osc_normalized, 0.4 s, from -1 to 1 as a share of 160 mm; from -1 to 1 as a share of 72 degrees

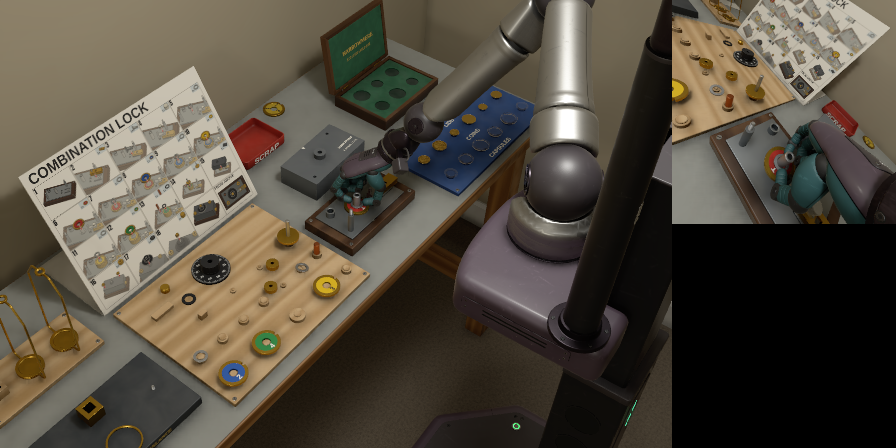R 486 -74 24, -4 12 -99, 91 42 2, 10, tips 17 28 107, 18 64 108, 6 44 67, -10 42 60, -21 41 55. Base. Camera -231 985 1272, 41 -57 -71, -81 -59 0

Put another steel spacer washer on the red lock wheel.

[0.002, 0.002, 0.003, 0.000, 0.000, 0.000, 0.67, 0.003, -0.033, 0.011, -0.001, 0.046, 0.012, 0.000, 0.000, 0.000, 0.000, 0.000, 0.000, 0.000, 0.000, 0.000, 0.000, 0.000, 0.000]
